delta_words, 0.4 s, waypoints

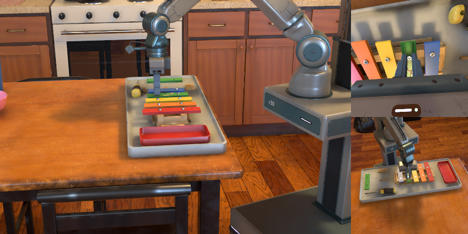R -66 548 1671, 0 100 0, -6 0 100, 10. Camera 630, 0 36 93, 100 1 0

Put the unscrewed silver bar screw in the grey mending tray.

R up 4 ccw 19 close 10
